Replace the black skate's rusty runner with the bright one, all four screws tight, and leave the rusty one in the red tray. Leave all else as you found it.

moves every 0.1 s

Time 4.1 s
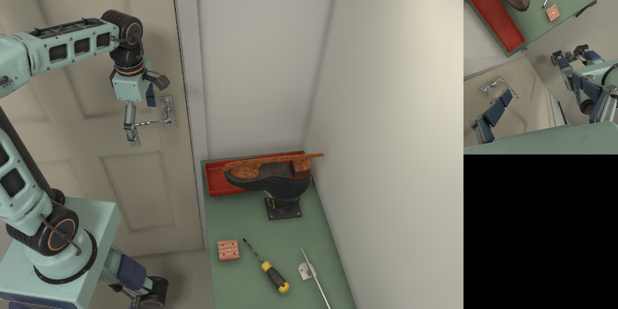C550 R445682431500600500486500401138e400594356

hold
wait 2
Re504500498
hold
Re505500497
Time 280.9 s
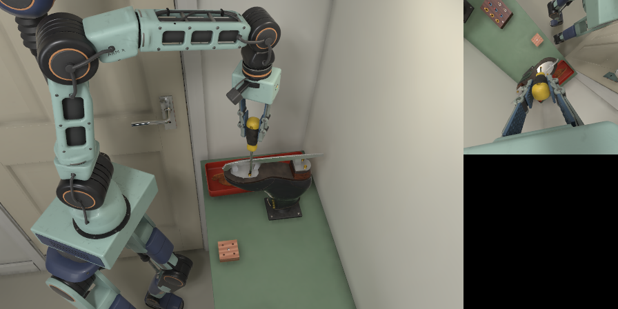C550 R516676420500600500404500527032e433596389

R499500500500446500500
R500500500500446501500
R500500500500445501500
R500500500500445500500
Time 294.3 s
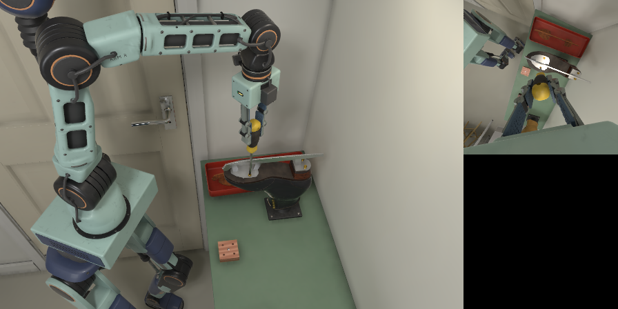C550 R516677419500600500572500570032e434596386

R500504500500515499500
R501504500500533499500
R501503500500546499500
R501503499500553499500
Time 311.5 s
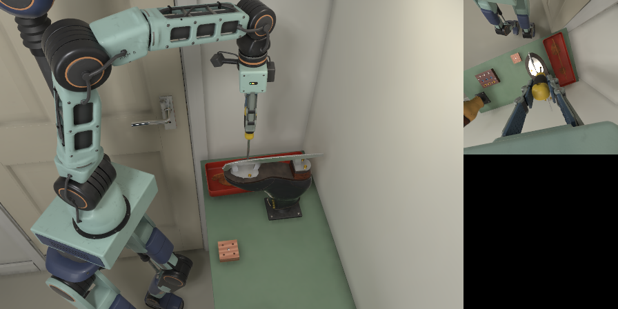C550 R514675430500600501497499600032e438597385

R500504500500501500500
R501505500500509500500
R501505500500518500500
R500505500500522500500
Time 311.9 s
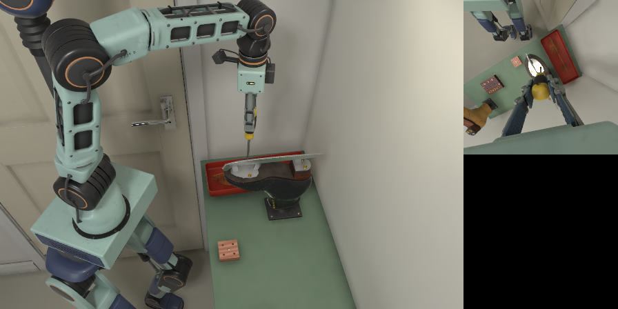C550 R514675430500600501515499599032e438597386

R500505500500524499500
R500505500500526499500
R501504500500529500500
R501504500500540500500
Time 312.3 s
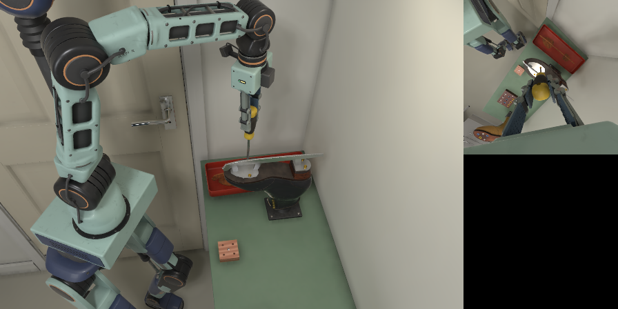C550 R514676430500600500555500584032e437596386

R500504499500551499500
R500504499500554499500
R500503500500554499500
R500503500500555499500
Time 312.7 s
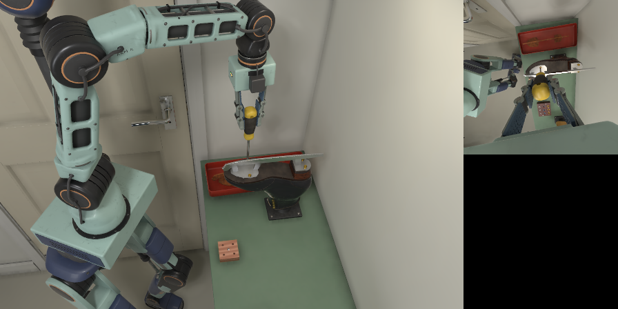C550 R514676430500600500599500517032e437596388

R500503500500555499500
R500503500500554499500
R501503500500554499500
R501503500500556499500
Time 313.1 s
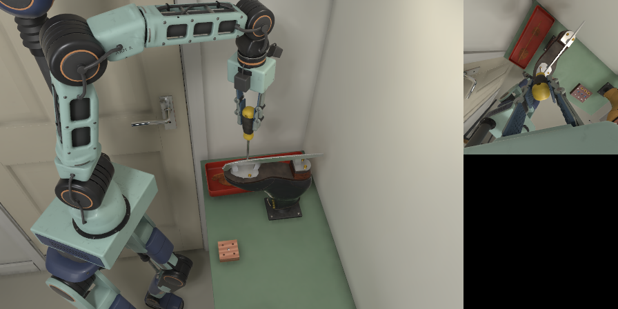C550 R514676430500600500579500439032e436596389

R500503500500556499500
R500503500500555499500
R500503500500555499500
R501503500500555500500
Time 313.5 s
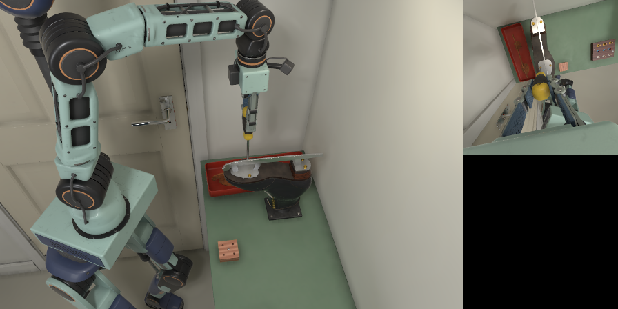C550 R514676430500600500509500400032e436596389

R501503500500555500500
R500503500500555499500
R500503500500555499500
R501503500500556500500
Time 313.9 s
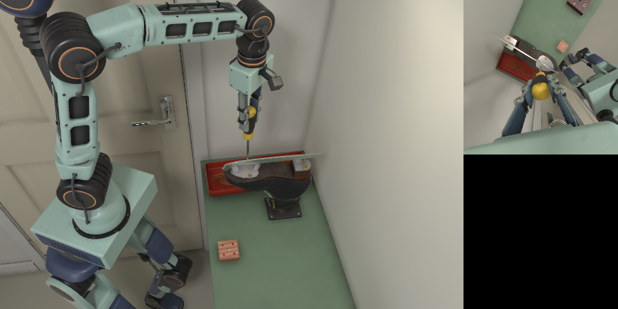C550 R514676430500600500432500426032e435596390

R501503500500556500500
R501503501500555500500
R500503501500554499500
R500503500500554500500
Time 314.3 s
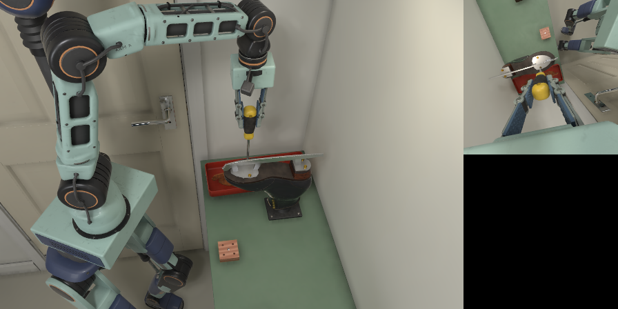C550 R514676431500600500400500501032e435596391

R501503500500554500500
R501503500500544500500
R500502500500533500500
R500502500500519500500
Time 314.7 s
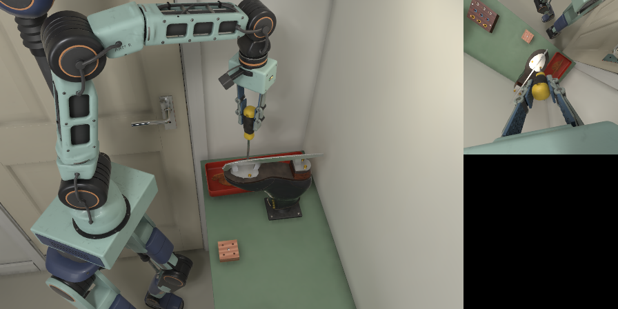C550 R514676430500600500417499556032e435596391

hold
hold
R500500500500499500500
R500498500500496500500
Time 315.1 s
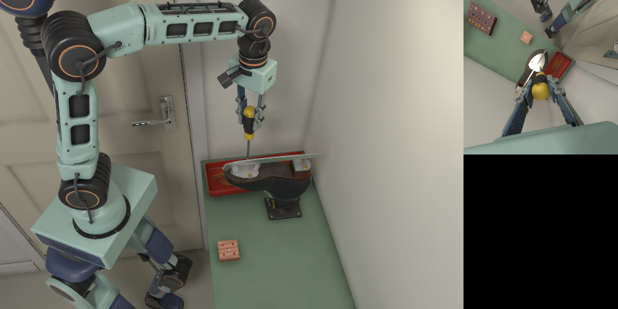C550 R514676430500600500418499557032e435596391

R500497500500483500500
R500498500500468500500
R500500500500456500500
R500500500500449500500
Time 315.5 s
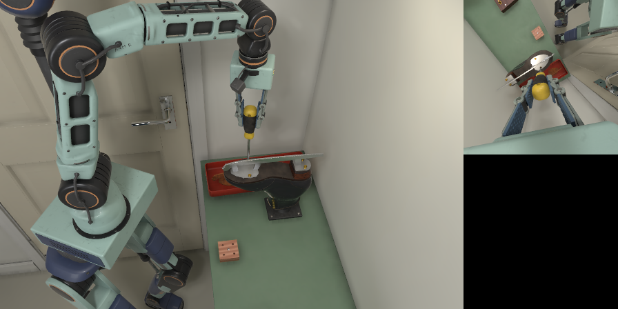C550 R514676430500600500400500508032e435596391

R499500500500447500500
R499500500499445501500
R500500500499446501500
R500500500500446501500
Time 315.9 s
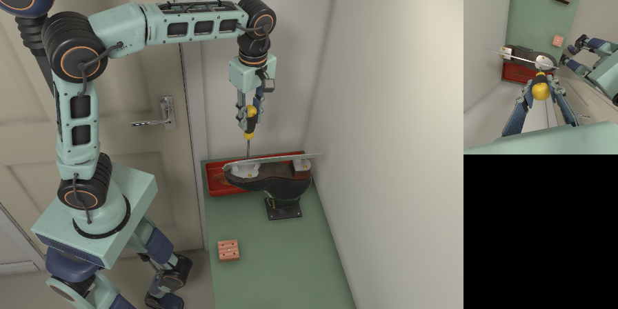C550 R514676431499600499427499431032e436596391

R499500499500446500500
R499500500500446500500
R500500500499446501500
R501500500499446501500
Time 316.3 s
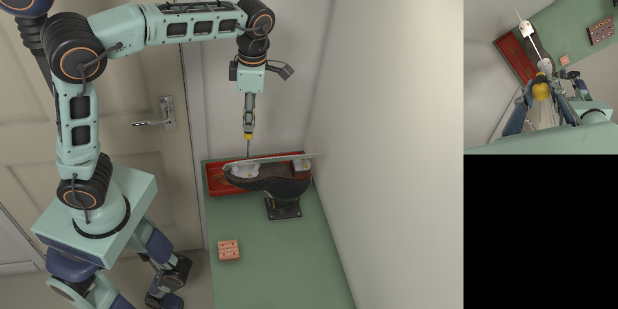C550 R514676430500600499501499400032e436596390

R500500499500445501500
R500500499500445500500
R500500499500446500500
R501500500499446500500
